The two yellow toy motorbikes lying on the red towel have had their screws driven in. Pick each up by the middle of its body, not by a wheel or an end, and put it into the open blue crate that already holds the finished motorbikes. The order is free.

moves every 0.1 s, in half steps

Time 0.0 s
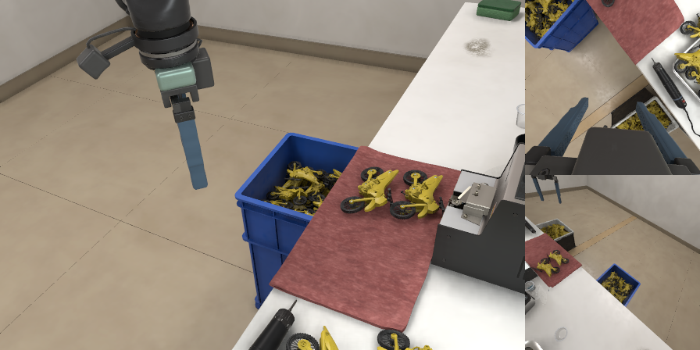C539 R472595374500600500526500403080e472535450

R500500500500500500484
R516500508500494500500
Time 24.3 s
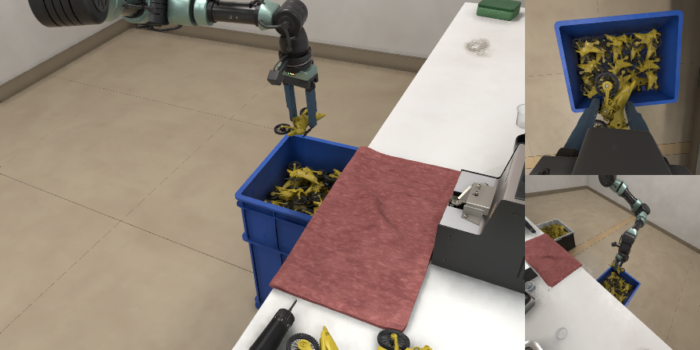C539 R511662496506600503576497435044e434590510

R479588550503510501500
R479590543503510501500
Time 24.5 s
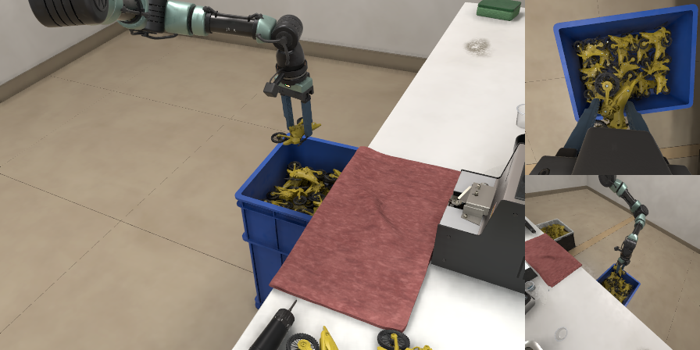C539 R508672501506600503574498432044e432593509

R481594538504512498500e490526487
R484596535504512498500e500526485
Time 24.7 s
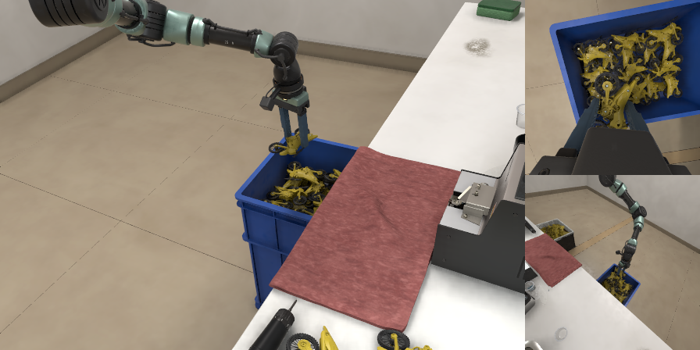C539 R506683505506600504570498429044e431596508

R489598531503510501500e509532479
R491600525503510501500e516536476
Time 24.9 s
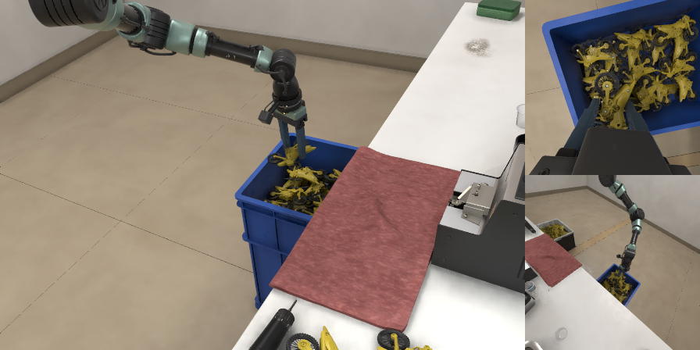C539 R505695509506600504568499426044e432600505

R490598519502508499500e521536472
R493596516e526536468
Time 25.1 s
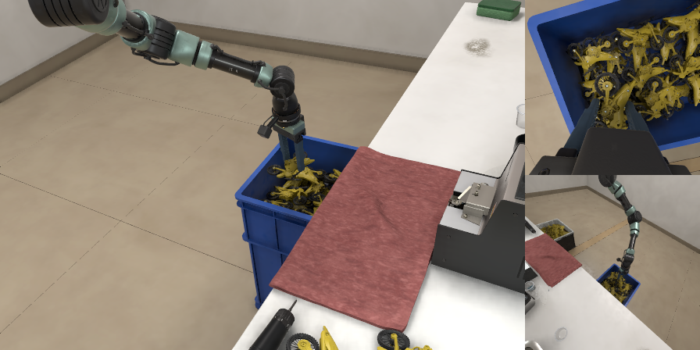C539 R504706510506600505566499425044e434604502

R496588510e533534465
R499580507e537530463
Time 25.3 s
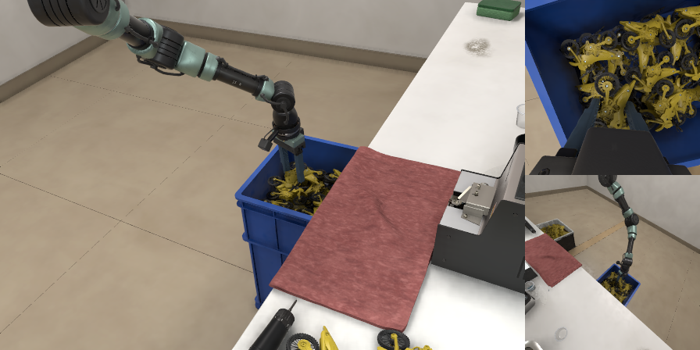C539 R504715511506600505566499425044e438608498

R498566505502500499500e537526463
R497556503e535522464
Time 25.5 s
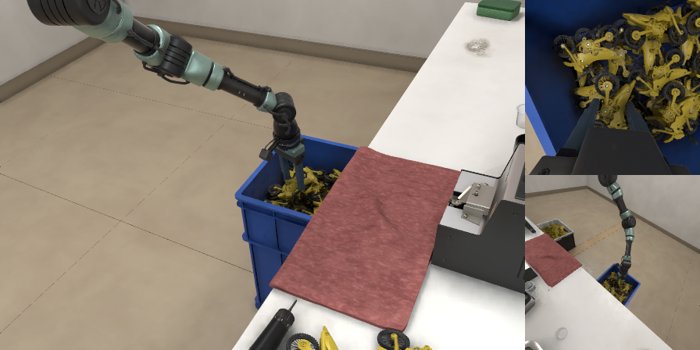C539 R504723512506600505565500424044e442611494

R499544503
R501534502
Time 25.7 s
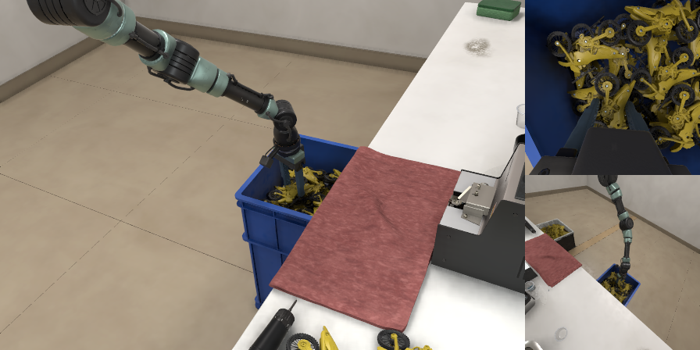C539 R504726512506600505566500424044e446613490

R501520502
hold
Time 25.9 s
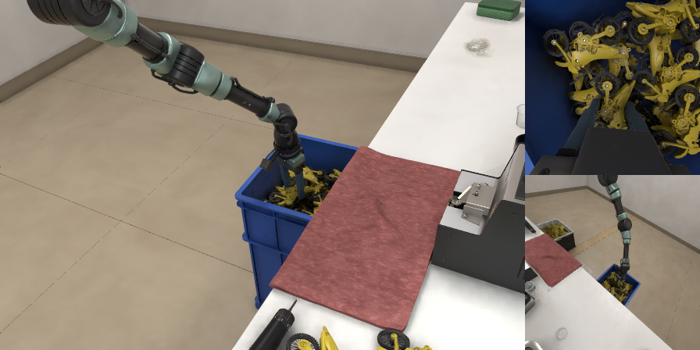C539 R504729512506600505565500424044e449614487

hold
hold
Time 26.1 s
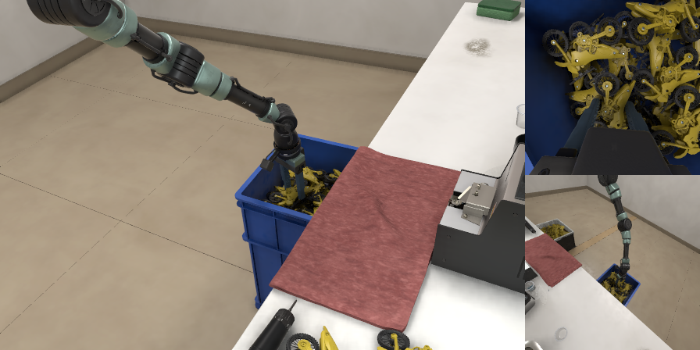C539 R504729512507600505566500424044e449614487

R500500500500500500519
hold
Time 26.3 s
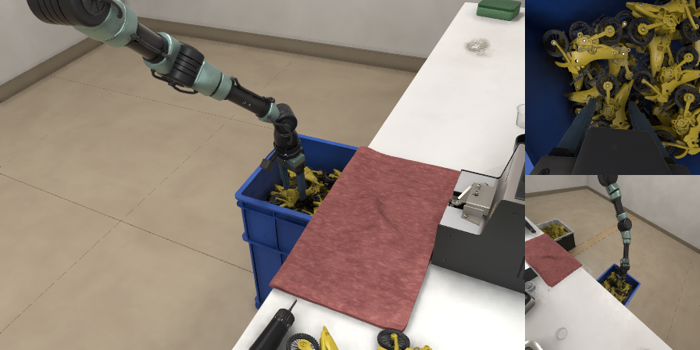C539 R504729512507600505565500424060e449614487

hold
hold
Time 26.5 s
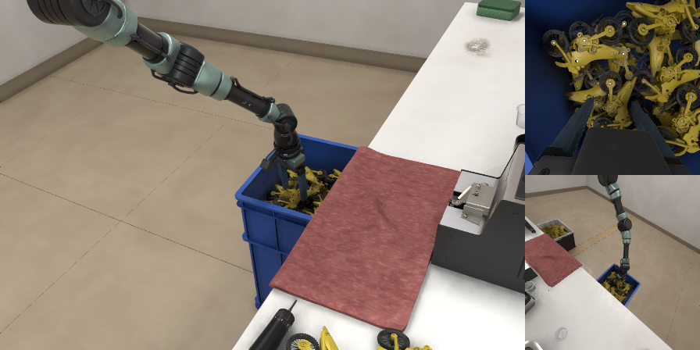C539 R504729512507600505565500424063e449614487

hold
hold
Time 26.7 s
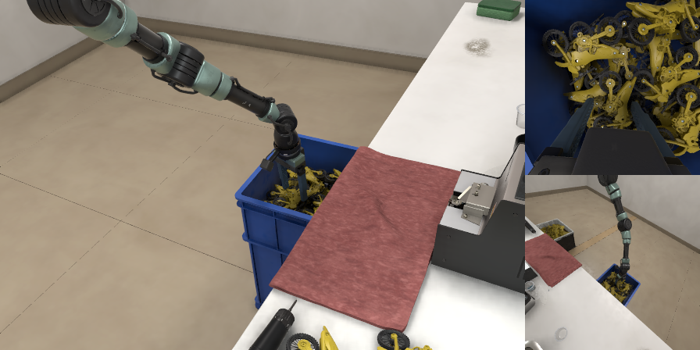C539 R504729512507600505566500424063e449614487

R500474500
R499446498
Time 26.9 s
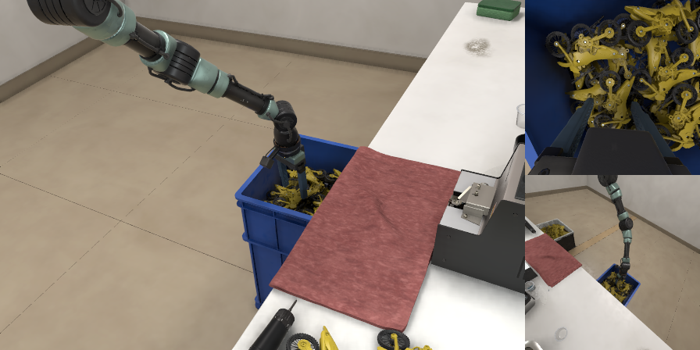C539 R504725512507600505566500424063e446613489

R497422499
R496408495e444462553
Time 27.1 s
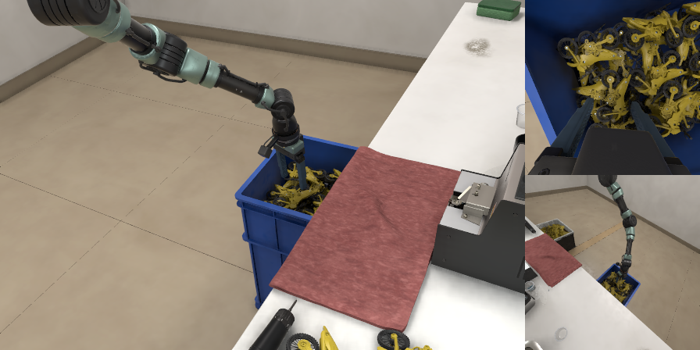C539 R503716512507600506566500424063e440611495

R493400494e449456551
R490400491e453458543
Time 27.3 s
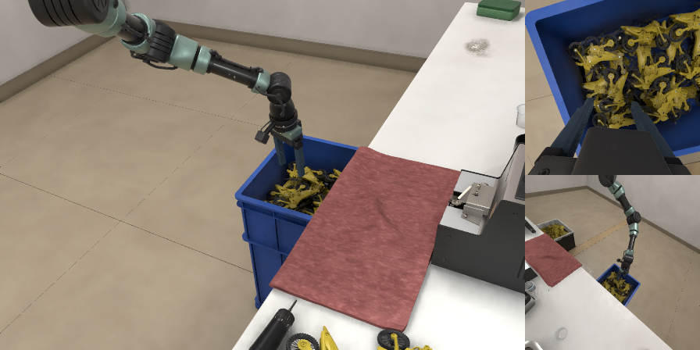C539 R503704511507600506566500424063e434606501

R489406489e460460534
R490414491
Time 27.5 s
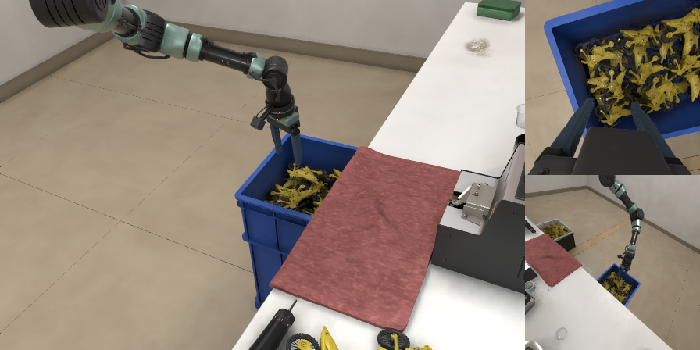C539 R501694510507600506565500424063e429601505

R492428490
R493446492
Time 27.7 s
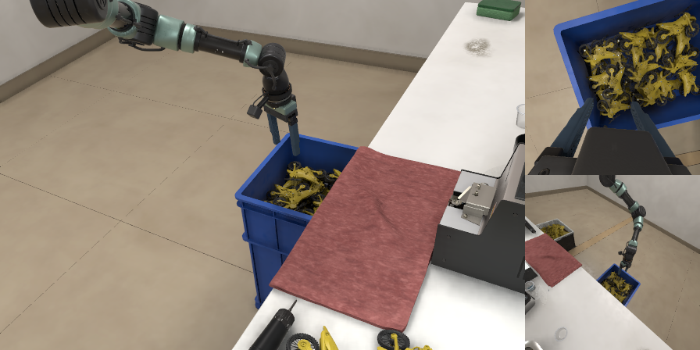C539 R500687509507600506566500424063e426598507

R496472495
hold
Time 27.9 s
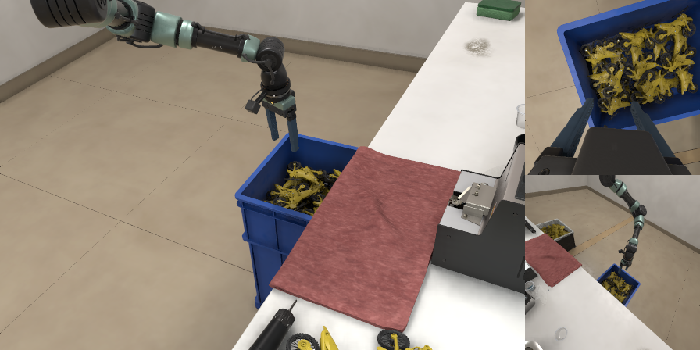C539 R500684509507600506565500424063e424597508

hold
hold
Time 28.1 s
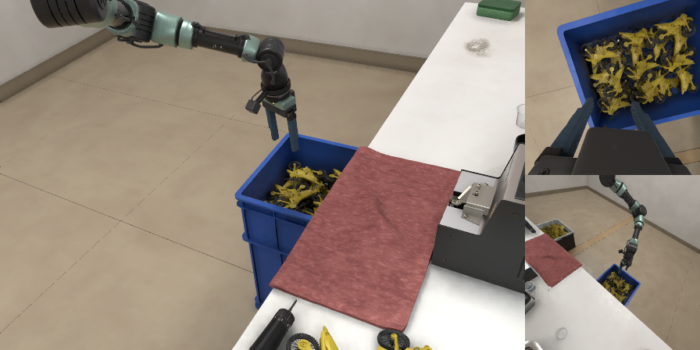C539 R500684509506600505565500424063e424597508

hold
hold
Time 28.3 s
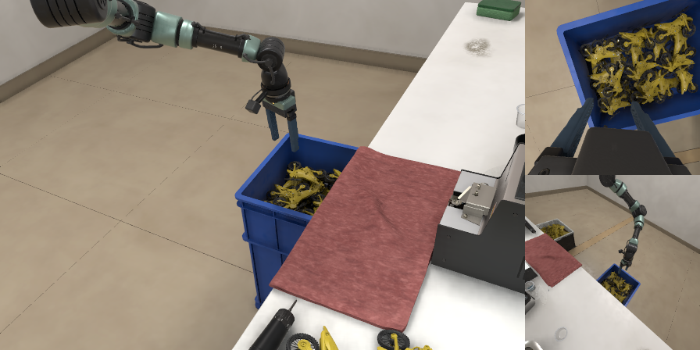C539 R500684509507600505565500424063e424597508

R500500500
hold
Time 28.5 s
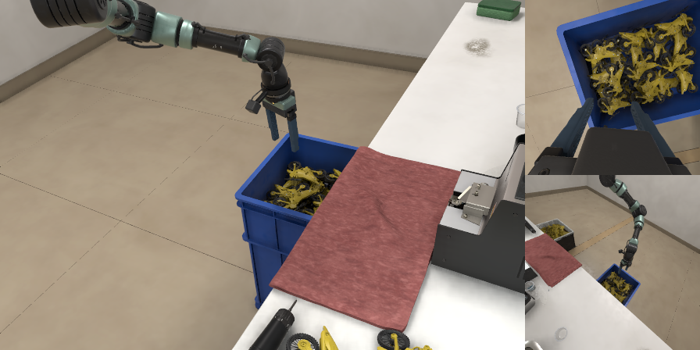C539 R500684509507600505565500424063e424597508

hold
hold
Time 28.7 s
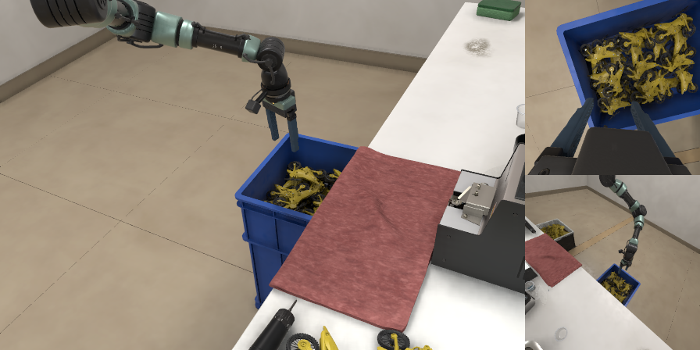C539 R500684509507600505565500424063e424597508

done
